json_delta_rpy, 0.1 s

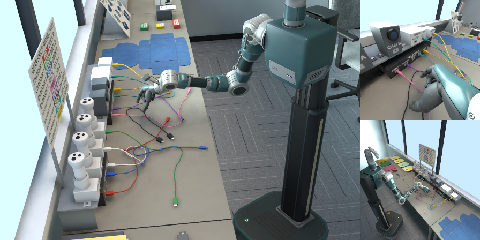R 430 -539 87, 50 -9 -86, -17 -98 1, 49, tips 15 4 124, 15 92 125, 6 44 74, -9 40 66, -21 39 60. Base. Camera 1168 1008 1168, -43 -70 -57, -83 55 -5

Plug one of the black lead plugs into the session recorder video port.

{"arm": {"position": {"x": 2.3, "y": 10.1, "z": -0.4}, "rotation": {"roll": 0.2, "pitch": 0.2, "yaw": 6.9}, "grip": 0.32, "thumb": {"thumb_x": -0.1, "thumb_y": 4.0, "thumb_z": 0.1}, "index": {"index_x": 0.0, "index_y": -3.0, "index_z": 0.0}}}
